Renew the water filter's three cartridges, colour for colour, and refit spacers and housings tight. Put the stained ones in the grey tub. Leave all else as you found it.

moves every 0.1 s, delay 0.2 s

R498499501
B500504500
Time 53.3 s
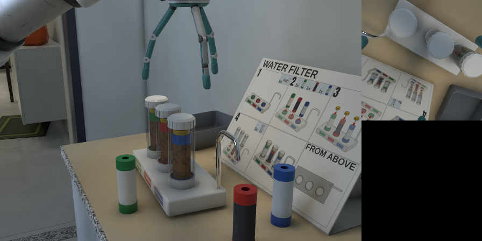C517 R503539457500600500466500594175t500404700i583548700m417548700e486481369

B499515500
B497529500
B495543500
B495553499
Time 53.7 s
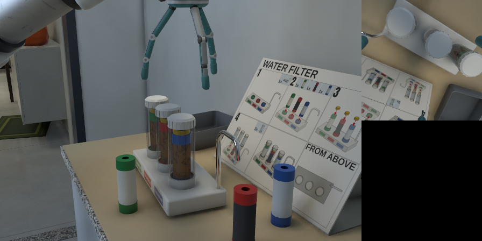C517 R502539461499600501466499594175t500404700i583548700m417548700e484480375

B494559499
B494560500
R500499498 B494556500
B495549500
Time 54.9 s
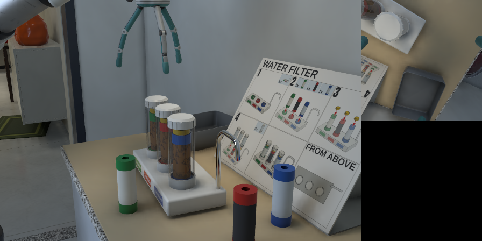C517 R483539501499600500466500594175t500404700i583548700m417548700e465481412

R497498504500502500500 B500500500
R498495500500510500500t500506500i495497500m505497500
R499492494500521500500t500512500i490494500m510494500
R500493487500537500500t500512500i490494500m510494500
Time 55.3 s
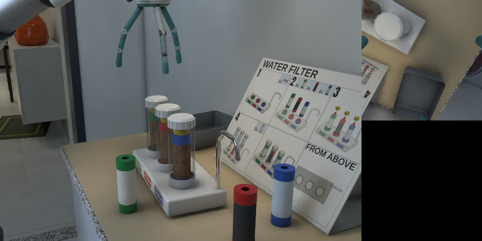C517 R482539502500600500468500595175t500404700i583548700m417548700e465481413

R500497483499549500500t500511500i491495500m509495500e489491484
R500502482499556500500t500511500i490495500m510495500e488491482
R500504482499559500500t500511500i491495500m509495500e487491481
R499505484500560500500t500511500i491495500m509495500e488492484
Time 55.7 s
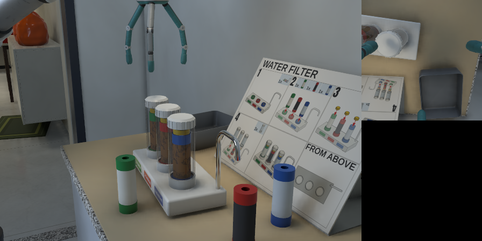C517 R483537496500600500522500598143t500423700i567539700m433539700e461477408

R500506485500560500500t500511500i491494500m509494500e489493485
R500506486500560500500t500511500i491494500m509494500e489493487
R500507487500560500500t500511500i490494500m510494500e489493488
R500507487500560500500t500511500i490495500m510495500e489493488
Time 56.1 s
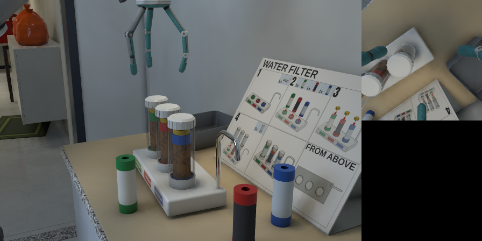C517 R483540490499600500582500558113t500438700i555532700m445532700e457474403

R499508487499560500500t500511500i490495500m510495500e489493489
R499508487499561500500t500512500i490494500m510494500e489493489
R500510487499561500500t500505500i491494500m509494500e489494489
R500511487500561499500t500505500i496497500m504497500e489494489
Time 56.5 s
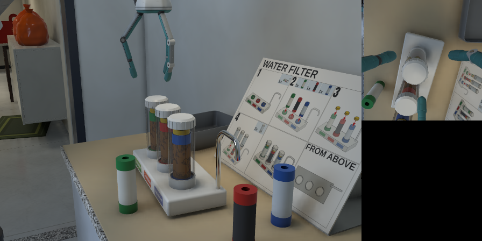C517 R483543485499600500599501488084t500453700i542525700m458525700e453471400

R500514487500559499500t500502500e490495489
R499514489500550500500t500509498i491495498m509495498e492497491
R499513493500538500500t500501500i498499500m502499500
R499508497500523500500
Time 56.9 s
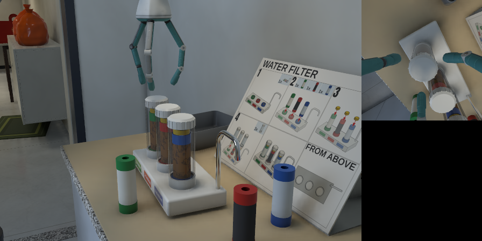C517 R484547481500600500572500431073t500458700i538521700m462521700e450469397

hold
Rt500499500
hold
hold
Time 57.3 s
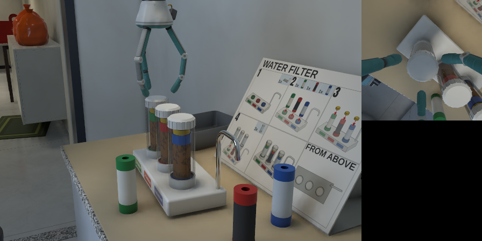C517 R484550480500600500551501414070t500458700i536520700m464520700e448468396

hold
hold
R497498501
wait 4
R499508500t500505500i495498500m505498500
R500517499
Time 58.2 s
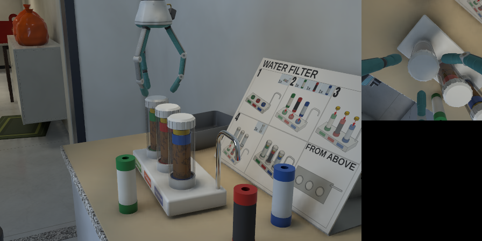C517 R484550480500600500551501414070t500458700i536520700m464520700e448468396

R500521499t500505500i495497500m505497500
R500517499t500505500i495497500m505497500
R499510500t500505500i495497500m505497500
R498505500t500505500i495497500m505497500
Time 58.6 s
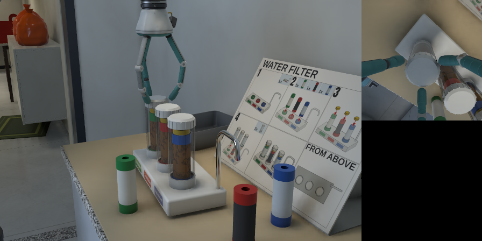C517 R484555479500600500551500414058t500464700i531518700m469518700e449470396

R498501500500495500500t500505500i499499500m501500500
R499500501500489500500t500502499i497498499m503498499
R499500501500480500500t500513497i483490495m517490495
R499500500500472500500t500524492i468481488m532482488e503507497
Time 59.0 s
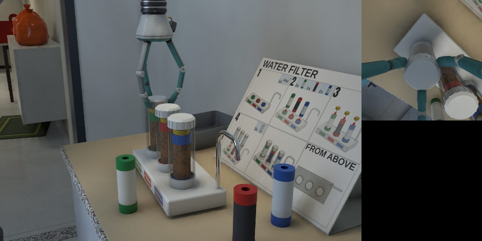C517 R484558479499600500556501417052t500469700i528517700m472516700e450472395

R498499500500460500500t500532489i460474483m543479483
R498499500500450499500i465472484m545483483
R498498499500440499500i467470484m546484482e507516494
R498498499500434500500m546485483
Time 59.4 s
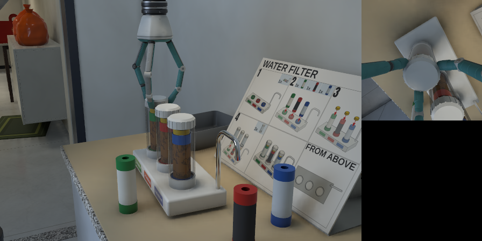C517 R484558480500600500585500448048t500471698i523519699m470512699e452474394

R499498500500431500500i464472483m544482483e508517495
R499499502500430500500i461475483m541480483
R499498502500430500500e507515497
R499498502500430500500
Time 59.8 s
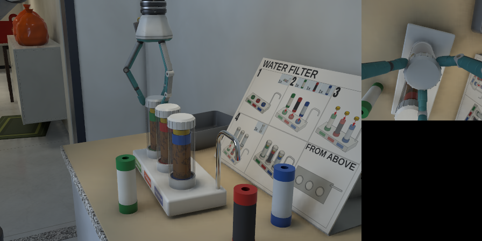C517 R484558479500600500599500516047t500471698i528515699m475516699e454479393

R499498502500430500500e505513497
R499498502500429500500
R498498502500429500500
R498498502500430500500e505513497
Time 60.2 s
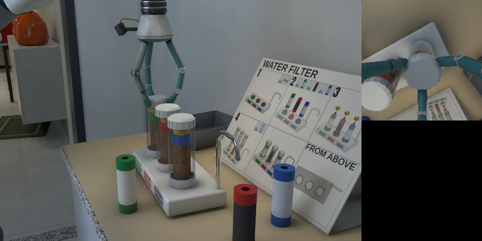C517 R484558479500600500553500585047t500471698i527515699m475516699e456484392

R498499502500430500500
R497498502500430500500
R497498502500429500500e504512498
R497498501500429500500
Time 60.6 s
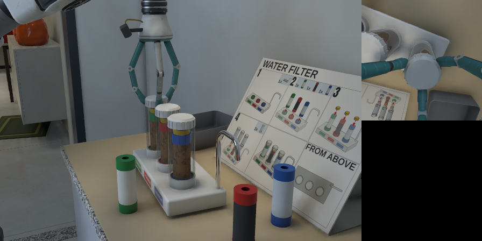C517 R484557479500600500460500592047t500471698i527515699m475515699e459489392

R497498501500430499500i460476483m540479484e503511498
R497499501500430499500
R497498501500430500500e503512497
R498499501500429500500
